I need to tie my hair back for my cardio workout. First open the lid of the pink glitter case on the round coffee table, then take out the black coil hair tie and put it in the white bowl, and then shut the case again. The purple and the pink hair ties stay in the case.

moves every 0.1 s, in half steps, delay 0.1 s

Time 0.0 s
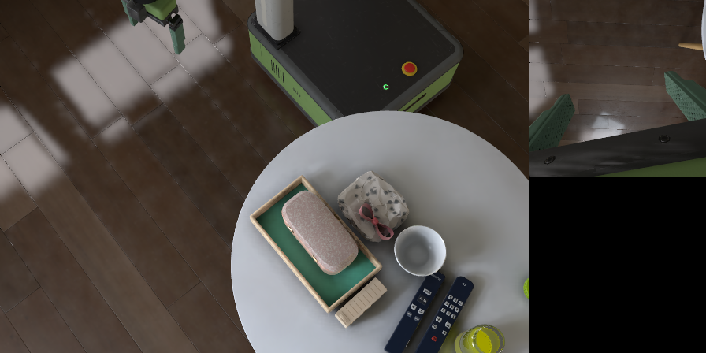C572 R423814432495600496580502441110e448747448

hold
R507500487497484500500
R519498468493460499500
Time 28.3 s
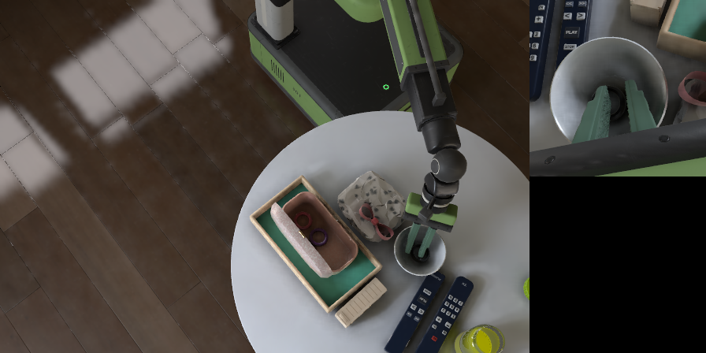C572 R564896329479579442406500533020e574844393

R460390481441518530497
R426394482448524528500
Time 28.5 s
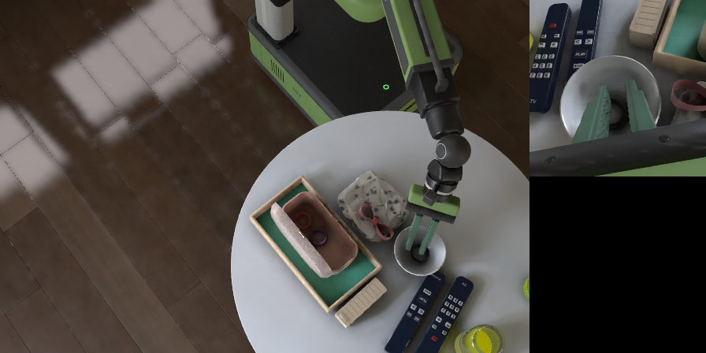C572 R561886328469563429408498539017e576843399

R396402487454524525490
R371412496462524522500
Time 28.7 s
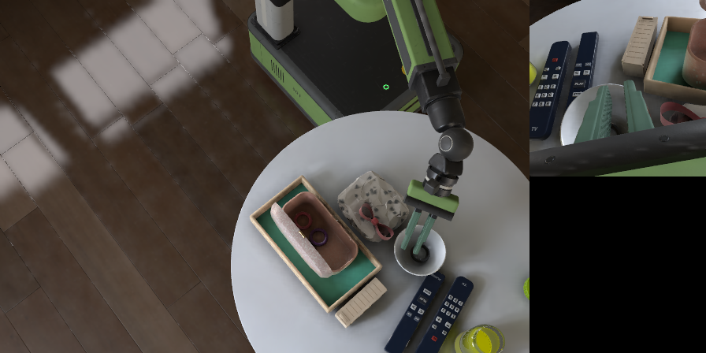C572 R555880327462555425410497544009e575843402

R360420499467524521491
R354424502469524521500
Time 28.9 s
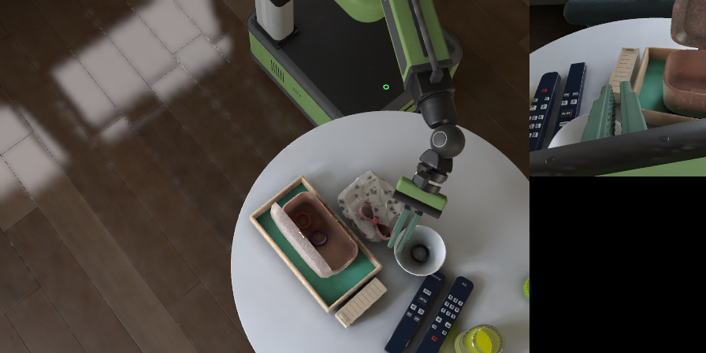C572 R544874327454545423413496549000e570843403

R353426503472526520500
R352426505474528519500
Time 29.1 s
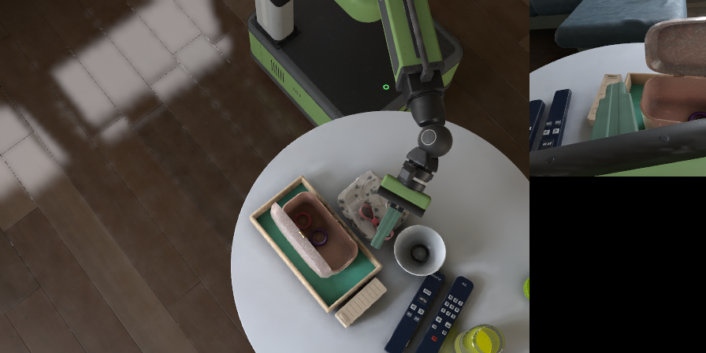C572 R529867327445535424418496557000e565843403

R352428505474530519500
R352430505474530516500
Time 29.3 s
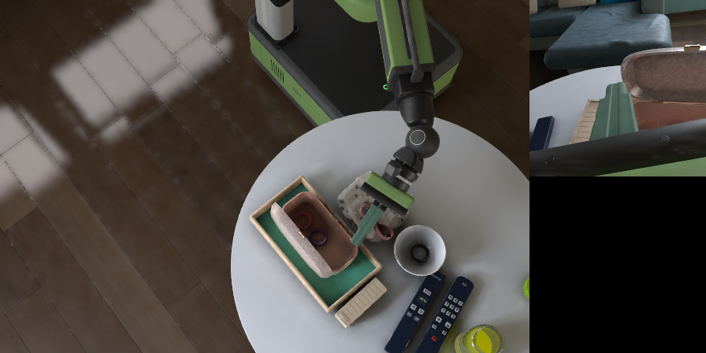C572 R517861328438526426423496563000e559843403

R352436502475532515500
R359462501483530509500
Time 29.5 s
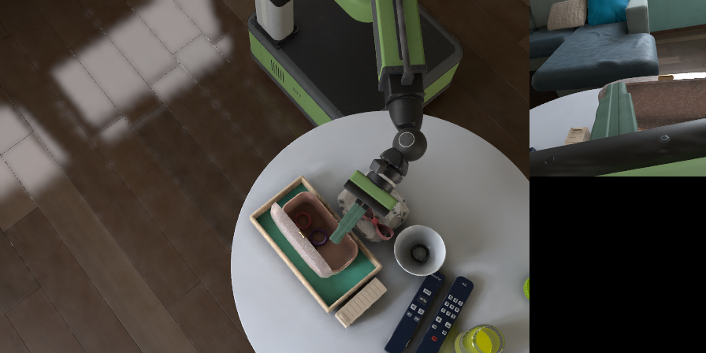C572 R508858328433521429427498568000e553843401

R371486499493528502500
R409500499497520497500
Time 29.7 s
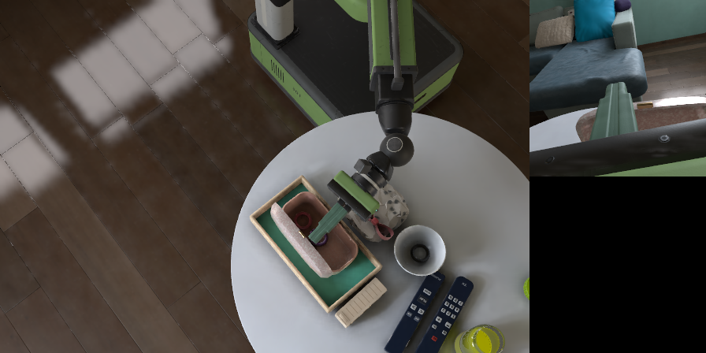C572 R498856328427518434433499574000e548843397

R449504498
hold
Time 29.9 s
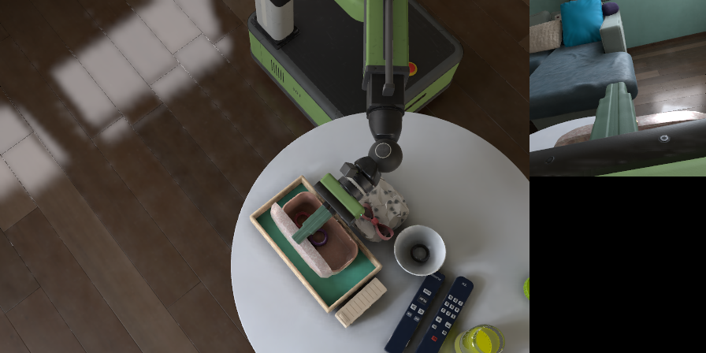C572 R492856328425519437436500577000e544843395

hold
hold
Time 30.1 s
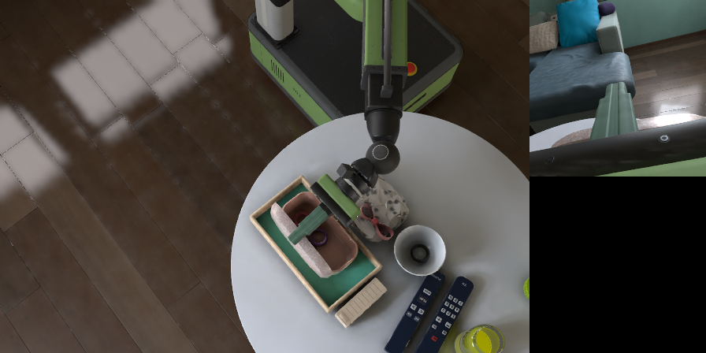C572 R491856328424519437436500577000e544843394

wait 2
R500508500503500497500
R500518500506500494500
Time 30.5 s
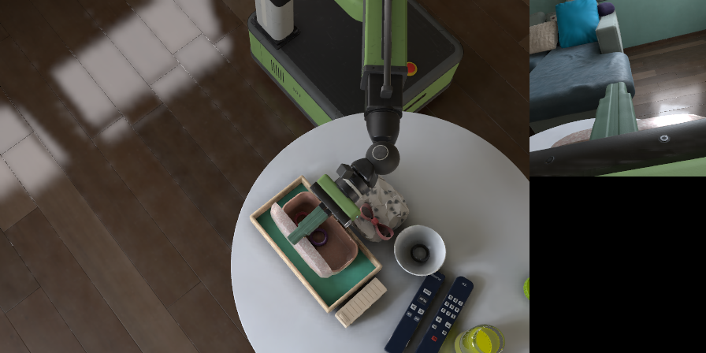C572 R491857328424520438436500577000e544843394

R500526500507500493500
R500528500508500491500
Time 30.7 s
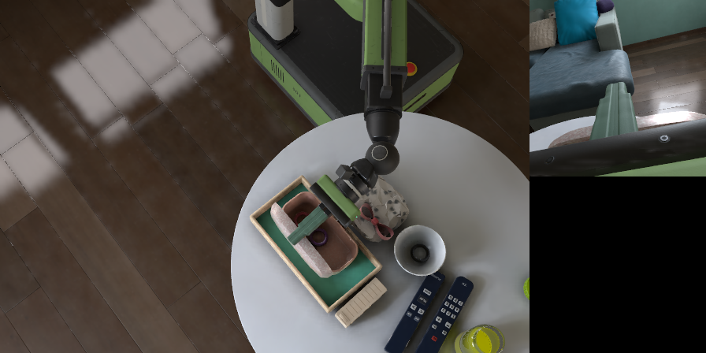C572 R491859328425523438436500577000e544843394

hold
R501512501
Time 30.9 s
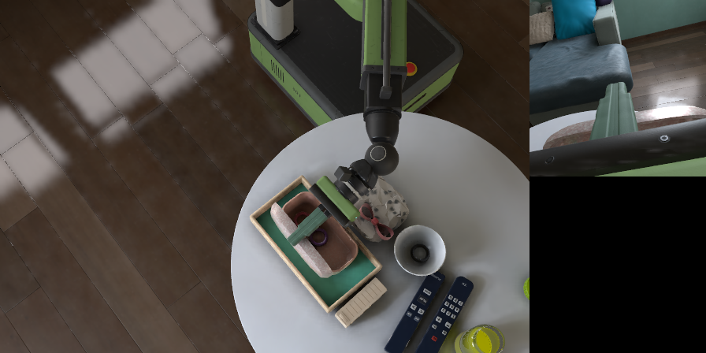C572 R491860328425525438436500577000e543843394

R510506507
R522506515501500499500
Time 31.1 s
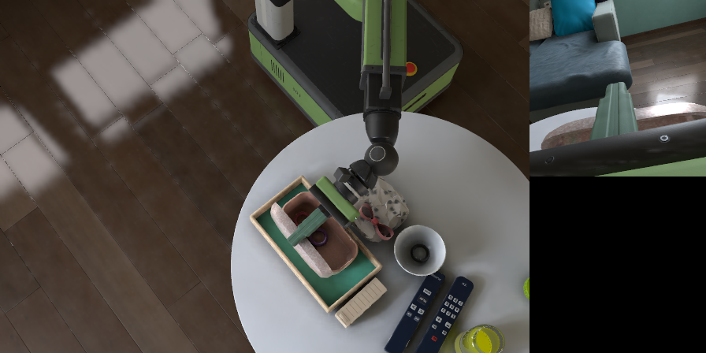C572 R492861328425526439436500577000e543843394

R536510526503500497500
R546516536504500496500
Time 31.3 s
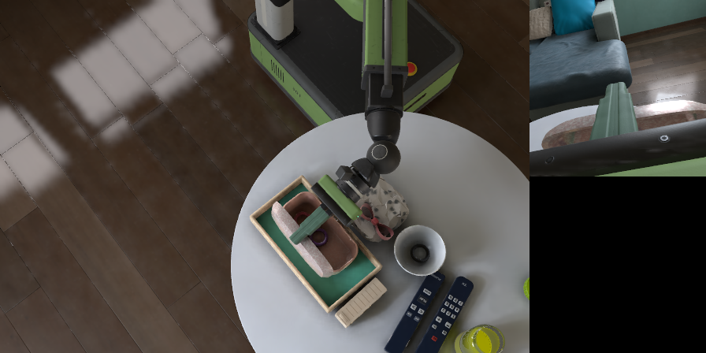C572 R494861330426526439436500577000e545843396

R553522540504500493500
R558522544505500491500
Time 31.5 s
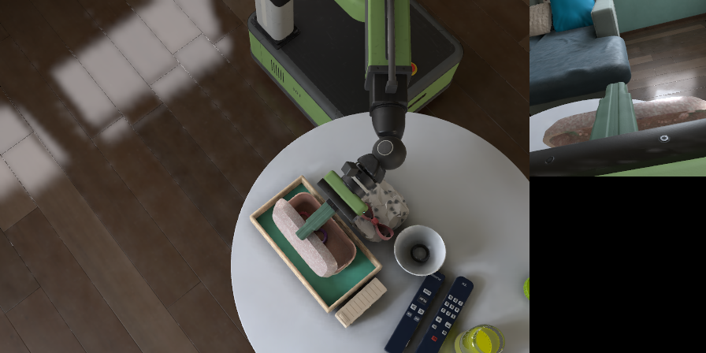C572 R498863333426528439436500577000e549844399

R556528543507500490500
R555536541511500488500
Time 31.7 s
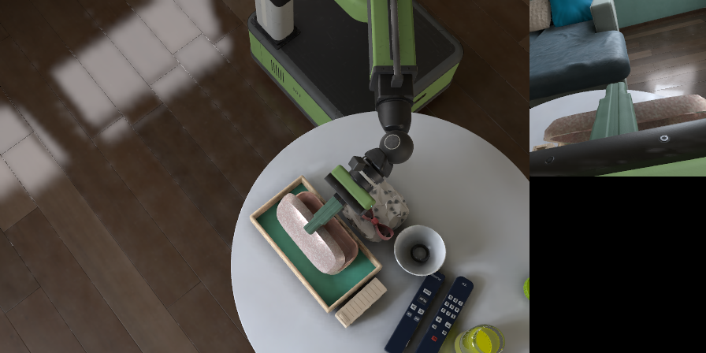C572 R503864336427531439436500577000e552844402

R550544537514500486500
R545550534515500481500
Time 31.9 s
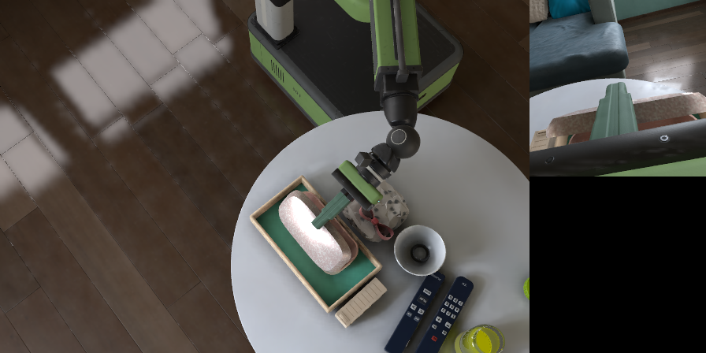C572 R508868340428537441436500577000e555844405

R537554527516500480500
R529554522516502480500
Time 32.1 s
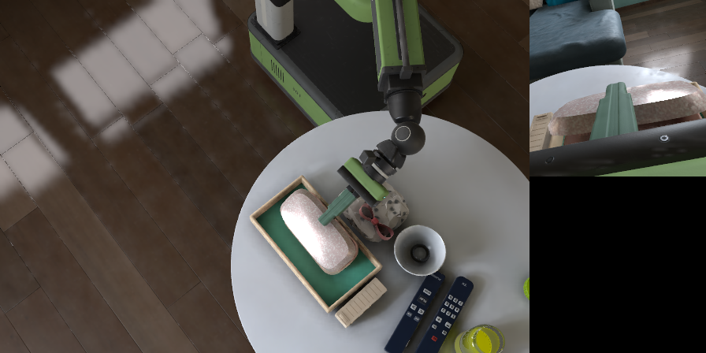C572 R510872342430542442436500577000e556844406

R520550514515500481500
R516544510514500483500
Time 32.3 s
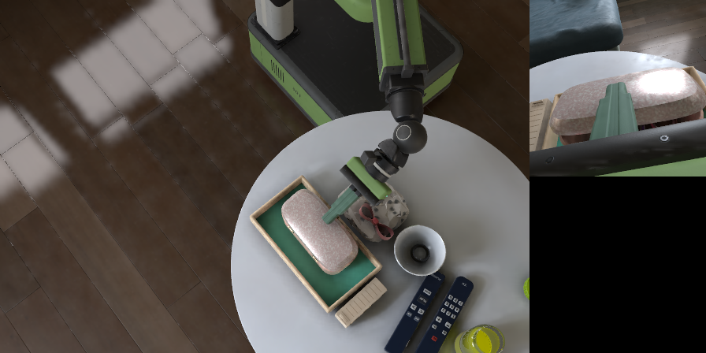C572 R513877344433549445437500577000e557844406

R509536505511500486500
R507528504510500490500
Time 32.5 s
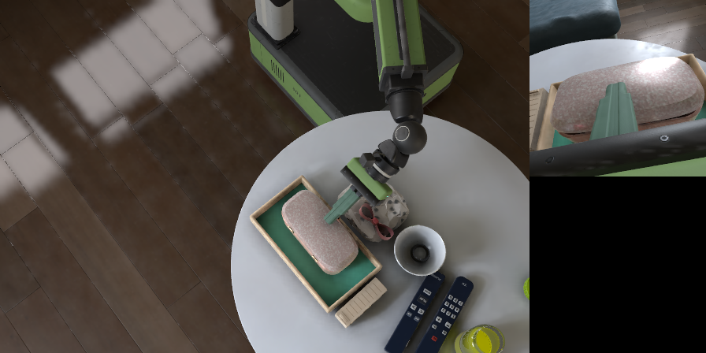C572 R513879344434552446436500577000e556843405

R503520503507500493500
hold
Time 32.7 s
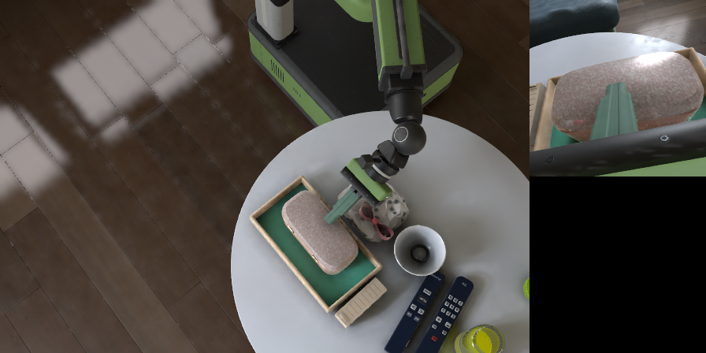C572 R513879344435554446436500577000e556843405

hold
hold
hold
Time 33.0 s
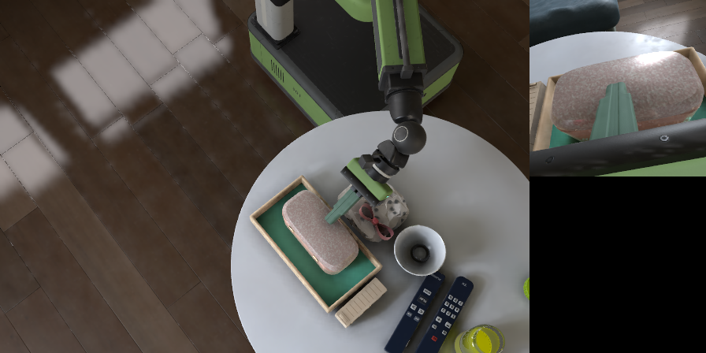C572 R514879345435554446436500577000e556843405

R510492501496502504500
R523472502489502512540
R554458502486500517540
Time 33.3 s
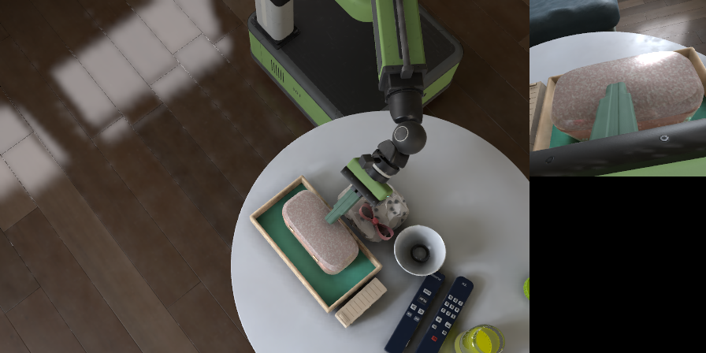C572 R515878345434551446437500577004e558844406

R582454504486500517540
R606458505488500516540
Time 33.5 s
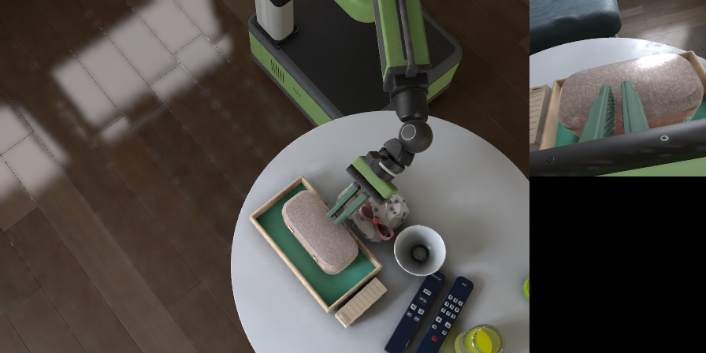C572 R520874345431546444437500577033e564844408

R609462504489500514540
R581474505492500509540
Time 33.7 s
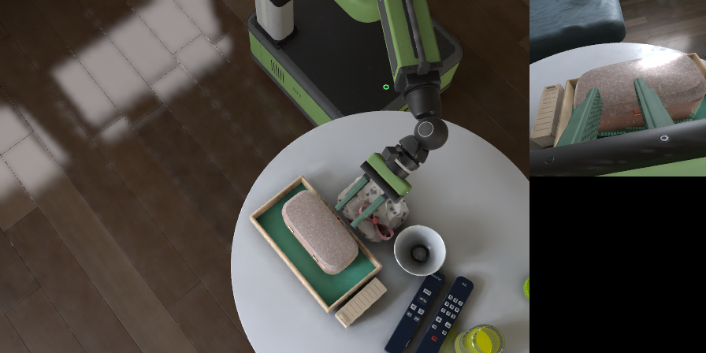C572 R530871346429541442437500577062e572844409

R545486502496500504540
R516494501499500501533
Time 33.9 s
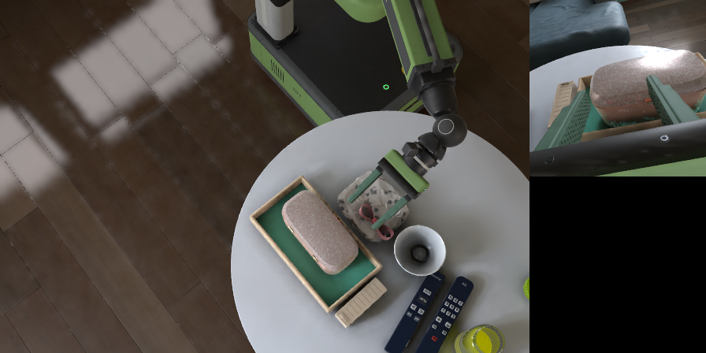C572 R534870346429539442437500577084e577844409

hold
hold
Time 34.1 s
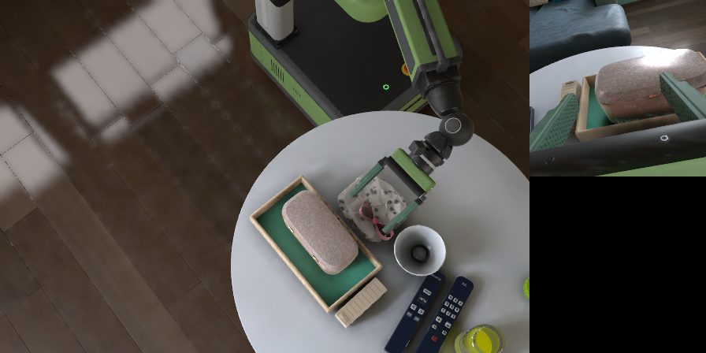C572 R535869346429539442437500578109e577844409

hold
hold
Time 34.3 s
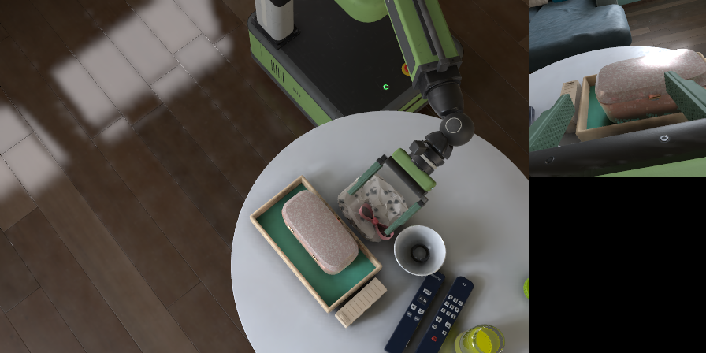C572 R535869346429539442437500577109e577843409

hold
hold
